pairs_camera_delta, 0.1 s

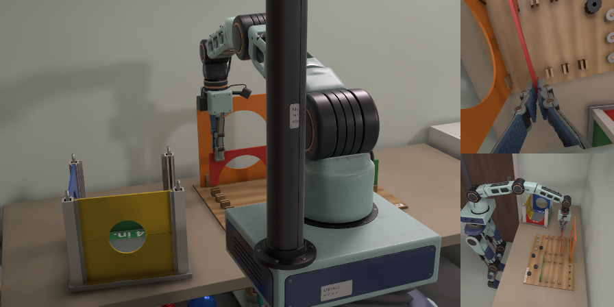R -32 0 1678, 3 95 32, 34 30 -89, 4. Base. Camera 696, -2 -94 -33

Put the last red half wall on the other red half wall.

position x=-4 y=-19 z=-48 rotation rx=+0.0 ry=-5.3 rz=-2.1 grip=-4 | base forward=+0 left=+0 turn_left=+0.0
